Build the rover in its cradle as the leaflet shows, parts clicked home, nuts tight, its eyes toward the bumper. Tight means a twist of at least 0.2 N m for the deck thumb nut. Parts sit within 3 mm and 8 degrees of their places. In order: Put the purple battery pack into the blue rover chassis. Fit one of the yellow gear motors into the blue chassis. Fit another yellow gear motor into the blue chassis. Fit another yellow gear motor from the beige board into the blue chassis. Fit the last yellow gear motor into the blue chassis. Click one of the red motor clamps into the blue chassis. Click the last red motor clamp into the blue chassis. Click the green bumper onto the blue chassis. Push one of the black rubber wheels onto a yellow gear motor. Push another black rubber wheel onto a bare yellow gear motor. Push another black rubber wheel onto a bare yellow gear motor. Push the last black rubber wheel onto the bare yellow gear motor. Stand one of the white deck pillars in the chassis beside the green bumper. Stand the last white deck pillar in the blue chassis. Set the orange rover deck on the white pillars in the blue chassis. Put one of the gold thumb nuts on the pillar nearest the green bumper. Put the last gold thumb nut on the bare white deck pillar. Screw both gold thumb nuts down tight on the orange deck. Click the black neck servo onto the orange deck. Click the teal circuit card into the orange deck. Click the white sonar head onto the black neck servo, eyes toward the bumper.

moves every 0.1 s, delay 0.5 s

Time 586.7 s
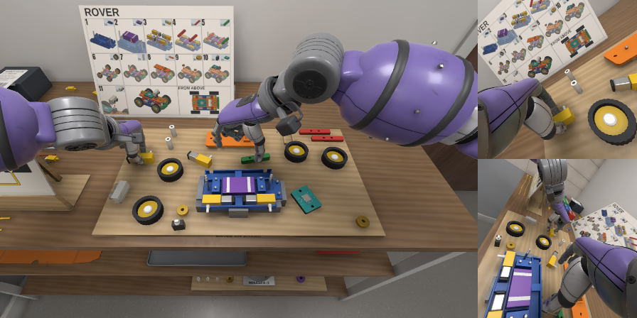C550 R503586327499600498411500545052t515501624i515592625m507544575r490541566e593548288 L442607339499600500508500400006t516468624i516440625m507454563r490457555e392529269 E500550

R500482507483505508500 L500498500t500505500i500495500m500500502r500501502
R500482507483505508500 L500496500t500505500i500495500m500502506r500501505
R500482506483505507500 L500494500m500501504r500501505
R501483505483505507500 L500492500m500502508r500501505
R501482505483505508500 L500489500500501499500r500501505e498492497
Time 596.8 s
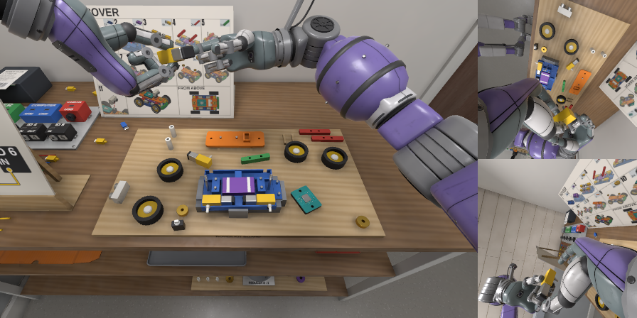C551 R487543340433480428427535558052t515501624i515592625m507544575r490541566e571557294 L477540331567520572486409538005t516467624i516440625m507455563r490457556e387515259 E500550

R508494493515496493500
R508499494516495493500 Lt505474489
R507506495517495492500
R505511496517495492500 L500499501499499500500
R504513496517495492500e504490502 L500495506496496499500t506474489
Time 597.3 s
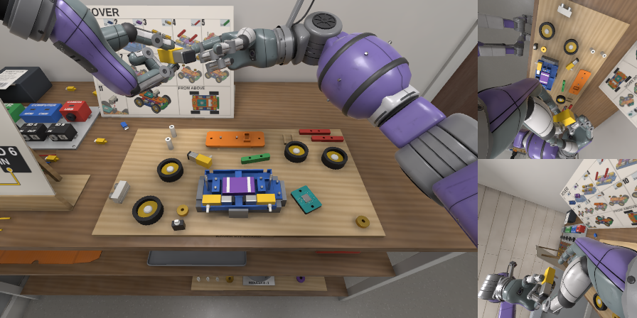C551 R489542339434485426426533559052t515501624i515592625m507544575r490541566e572557294 L477540331567520572486409538005t513467624i516440626m507455563r490457556e387515259 E500550

R504515496517495492500e505491501 L499491511492492498500
R504516496518495492500 L499491515489488497500
R503516496517495492500 L499495515488486496500
R503516495517495492500 L499503513487485496500e509491510
R503516495517495492500 L499510510487486496500e508494509
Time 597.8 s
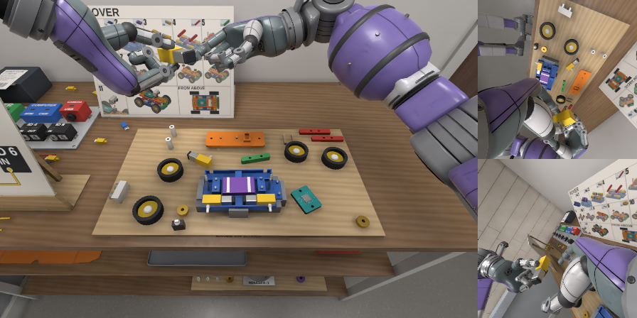C550 R492546336442520421425525562052t515501624i515592625m507544575r490541566e574550296 L477540332565521573485409540005t513467624i516440626m507455563r490457556e388515260 E500550

R503515495518495492500 L500516509487486496500t506474489e507495508
R503516495518495492500 L500520508487486496500e507498509
R504516495517495493500 L500521508488486497500
R503516495516495493500 L500521507488486497500
R503517495517495492500 L500522508487486496500
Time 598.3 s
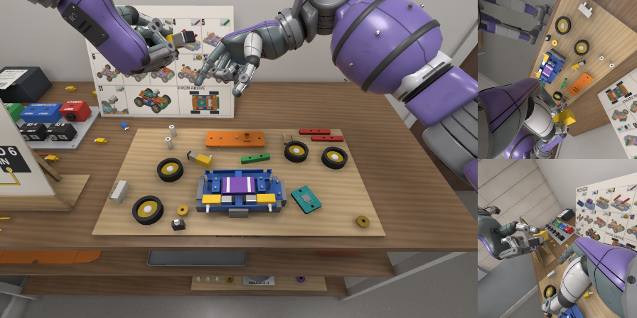C551 R495554334452548426423517561052t515501624i515592625m507544575r490541566e577548295 L476539338550533580470420552005t514467624i516440626m507455563r490457556e392511264 E500550

R503516494517495492500 L500521508487486496500
R503516494517495492500 L500521508487486496500
R504517494517495492500 L500521508488486496500
R504518493517495492500 L500521508487486496500
R504517493517495493500e512498495 L500521508487486496500e510501511
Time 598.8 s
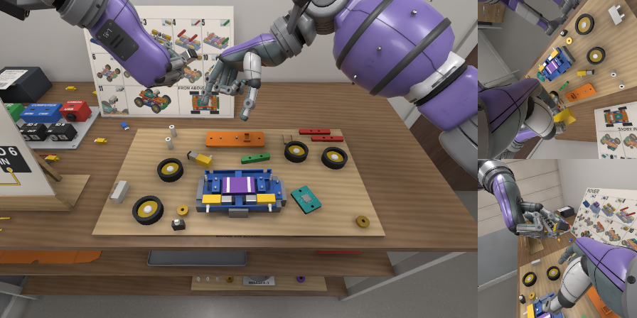C551 R497565332468577444419508558052t515501624i515592625m507544575r490541566e582547294 L475551343531551581449437559005t515467624i516440626m507455563r490457556e396511270 E500550

R504517493517495493500 L500521508487486496500
R505516493517495492500 L500521508488486497500
R504517492517495492500 L500522509488486497500
R504517492516495493500 L500522509487486496500
R504519494512496495500 L499521509487486496500
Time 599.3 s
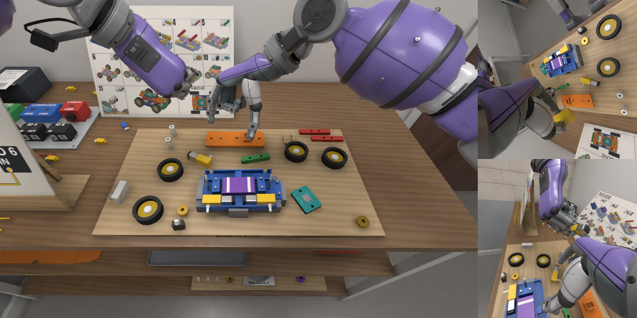C550 R500575329484594469415503552052t515501624i515592625m507544575r490541566e587547291 L474563347515567572430456556005t516467624i516440626m507455563r490457556e401512276 E500550

R503518496508498496500 L499521509488486496500
R501512498504499498500 L499522509488486496500e511506510
R500504500 L500522509488486496500e512508511
L499521510488486496500e513512512
L499523510487486496500e513513511
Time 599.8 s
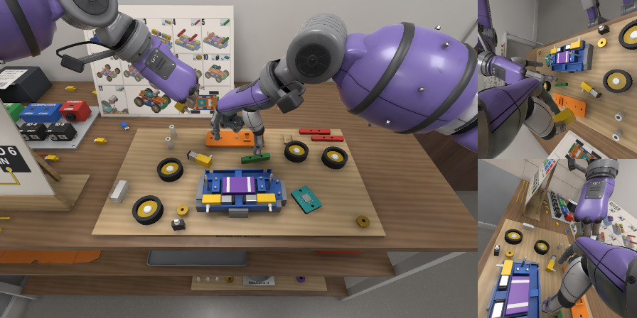C551 R502583327497600495411500545052t515501624i515592625m507544575r490541566e591547289 L474574351505581559416471546005t516467624i516440626m507455563r490457556e405515281 E500550

R500499500 L499520511487486496500t505474489e514514511
L498521511487486496500e515517512
L498521511487486497500e516517511
L498521513488486497500e519516512
L498521513488486496500
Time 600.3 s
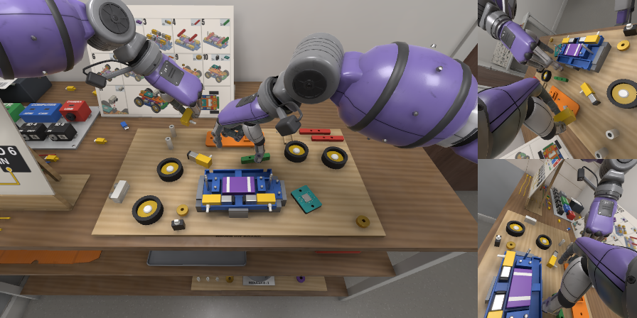C551 R503587326500600500410500544052t515501624i515592625m507544575r490541566e592549287 L473587355498593537404488526005t516467624i516440626m507455563r490457556e412521288 E500550

L498521512488486496500
L499521510491489497500
L499521506495493499500
L499514503498497500500
L500505501499499500500
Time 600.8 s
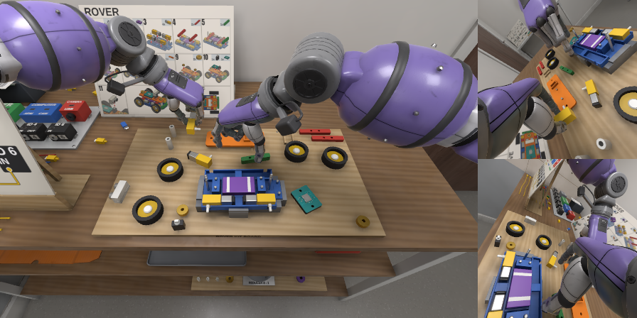C551 R503587326500600500410500544052t515501624i515592625m507544575r490541566e592549287 L472598360498599513400498502005t517467624i516440625m507455563r490457556e421530293 E500550

hold
hold
L501489499501497500500
L503478497501492500500
L507475493500487500500
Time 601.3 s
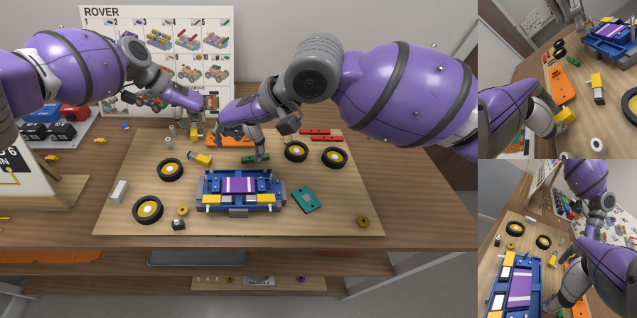C551 R503587326500600500410500544052t515501624i515592625m507544575r490541566e592549287 L472606363500600503400500491005t517467624i516440625m507455563r490457556e427537295 E500550

L509480489500483500500
L506484488500481499500t502474490
L501486487501480499500
Re500499500 L494489486501480500500e484468486
L489492485500480500500e486469486
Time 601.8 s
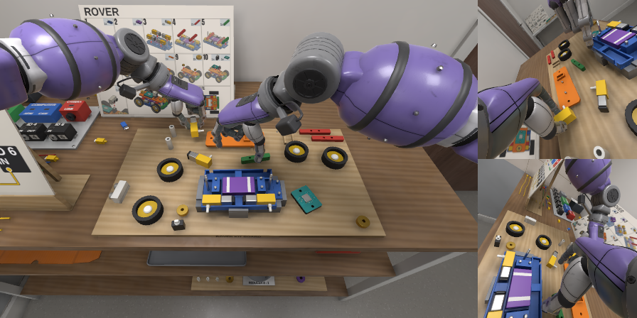C550 R503587326500600500410500544052t515501624i515592625m507544575r490541566e593549287 L473599362500600504402500480005t517467624i516440625m507455563r490457556e422531294 E500550

L485496486500480499500e485475484
L482498485500479499500e485480484
L481498485500480500500e487481484
L480497485500480500500e487484484
L481500486500480500500e485495485
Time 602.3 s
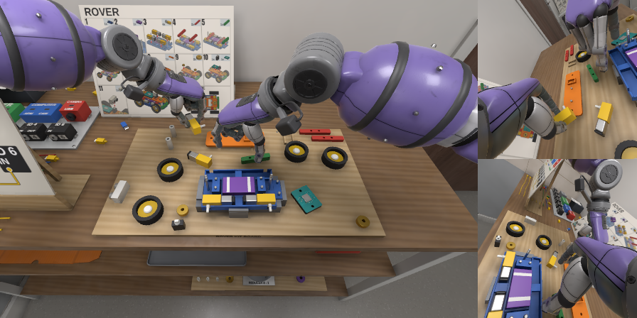C550 R503587326500600500410500544052t515501624i515592625m507544575r490541566e592549288 L473593355498600505415501448005t517467624i516440625m507455563r490457556e412516287 E500550

L481502488500480500500e481507485
L480505490500480500500e479520486
L480507492500479500500e480525487
L480510493500479500500e482529488
L480511494501480500500e485527489
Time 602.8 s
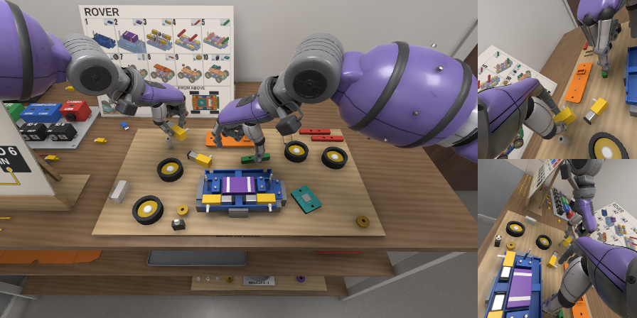C550 R503587326500600500410500544052t515501624i515592625m507544575r490541566e592549288 L463592347498600504439502421005t517467624i516440625m507455563r490457556e404508278 E500550

L479513495501480501500e489521492
Re500501500 L479513495501480501500e494514494
L480513494500480500500e496509496
L480513495500481500500
L485516496500485500500
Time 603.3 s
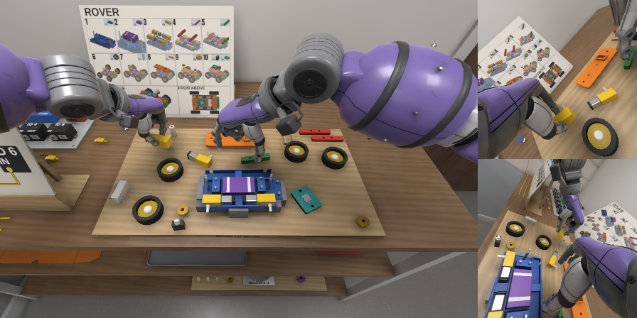C550 R503587326500600500410500544052t515501624i515592625m507544575r490541566e592549287 L454595343497600503468502405005t517467624i516440625m507455563r490457556e396518272 E500550

L490516497501490500500
L495511499500495500500
L499504499500498501500
L501500500
hold
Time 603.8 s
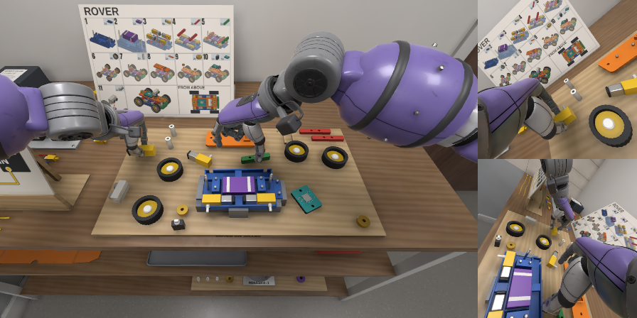C550 R503587326500600500410500544052t515501624i515592625m507544575r490541566e592549287 L442603340495600503505503400005t517467624i516440625m507455563r490457556e392526269 E500550

L500501500
L500502500499500500500t501474489i504527487
L500503500
L501503500499500499500
L501503499499500499500
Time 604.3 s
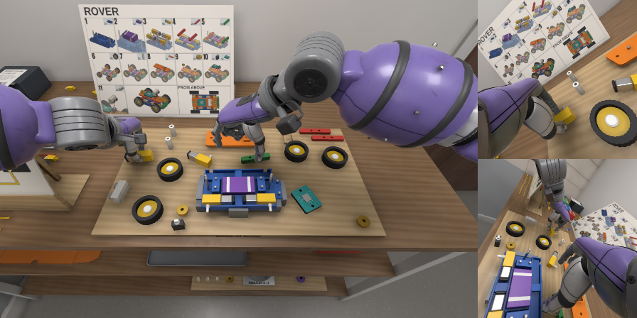C551 R503587326500600500410500544052t515501624i515592625m507544575r490541566e592549287 L441605339494600503509503400005t517467624i516440625m507455563r490457556e392527269 E500550

hold
L500501500499500500500
hold
Lt505474490
R500499500499500500500 Lt504480493i502521491
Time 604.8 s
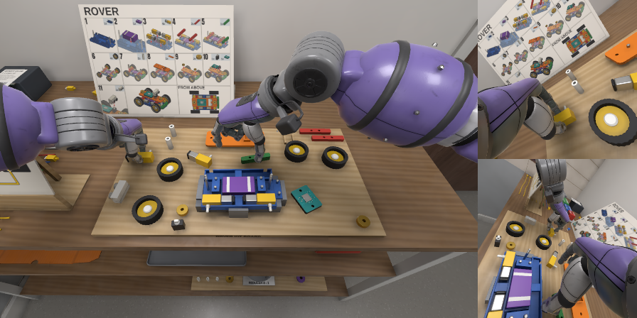C551 R503587326500600500410500544052t515501624i515592625m507544575r490541566e592549287 L441607339495600501509502400005t515467624i517440625m507455563r490457556e393528270 E500550

R500494503495501502500 Lt501493498i500507498
R500488505490503505500 L500500500t499500500i500499500
R500485507486504506500 Lt500501500i501499500
R500483507484505507500 Lt500501500i501498500
R500482508483505507500e494494504 L500499500t500502500i500498500
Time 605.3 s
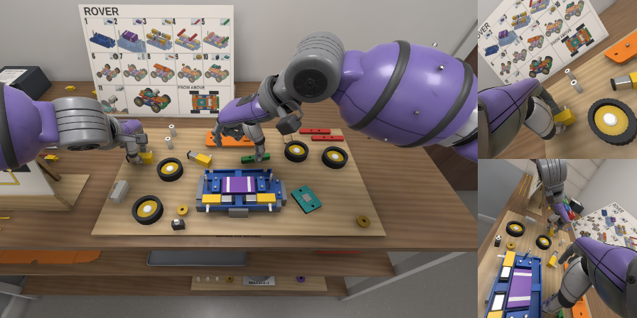C550 R503587326500600499410500544052t515501624i515592625m507544575r490541566e592549288 L441607339495600500509501400005t515467624i517440625m507455563r490457556e393528270 E500550

R500482507483505508500 Lt500505500i500495500m500501502r500501501
R500482507483505508500 L500498500t500505500i498495500m500501505r500502505
R500483506483505508500 L500498500m500502507r500503507
R501482506484505507500 L500494500500499499500m499501507r500502507
R501482506483505507500 L500491500500498498500m499500506r500501505
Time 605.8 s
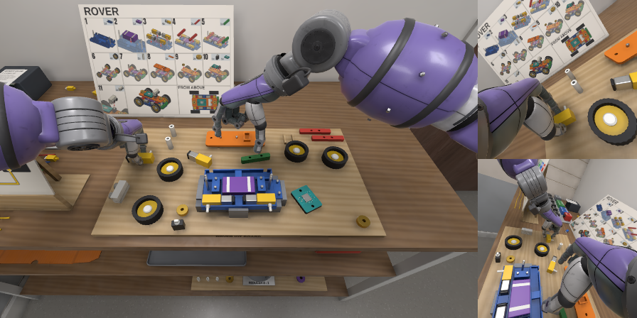C551 R502579329488596476414502550052t515501624i515592625m507544575r490541566e590547289 L442607339495600500509501400009t514470624i518437626m507455563r490457556e393528270 E500550

R500482506483505508500 L500489500500498498500t501500500r500500503
R500483505483505508500 L500489500500498498500t500501500i499499499
R500484505483505508500 L500490500500498498500m500500501r500500501
R501484505483505507500 L500492500500498498500t500501500i499499500m500500501
R501484505483504507500 L500495500
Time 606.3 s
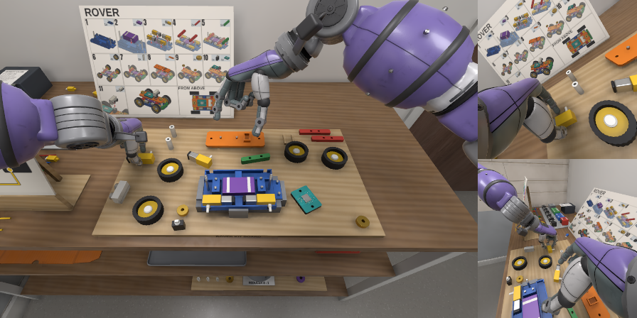C551 R502569331473582450418507557052t515501624i515592625m507544575r490541566e586547292 L442605339496600500511501401016t514475624i516432626m506457572r490460564e392527269 E500550

R500483505484504507500
R500484505484505508500e497499502
R500484504483505508500
R501484504483505508500
R500484504483505507500
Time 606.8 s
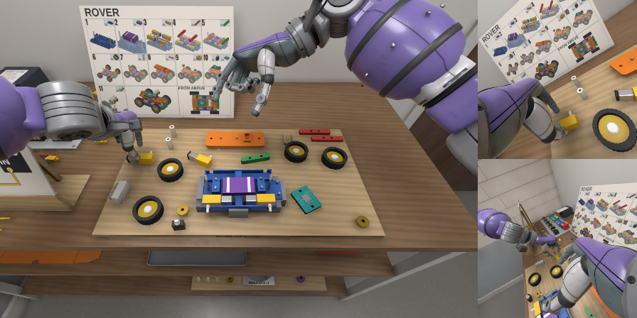C550 R502559333457558431421514560052t515501624i515592625m507544575r490541566e582548293 L442600339500600500514500401017t515476624i515430625m506457574r490460566e391526268 E500550

R500484504483505507500
R500484504483505508500
R500484503483505508500
R500485504483505508500
R500488505483505507500
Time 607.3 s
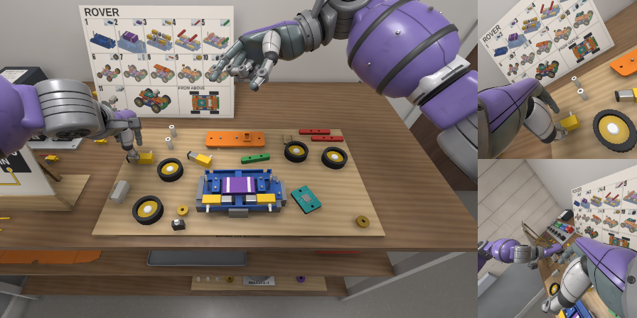C551 R501550335446532422424521562052t515501624i515592625m507544575r490541566e581548294 L442600339500600500514500401017t515476624i515430626m506457574r490460566e391526268 E500550

R499492506484505507500
R498498507486504506500
R498503507489503506500
R499504505494502503500
hold
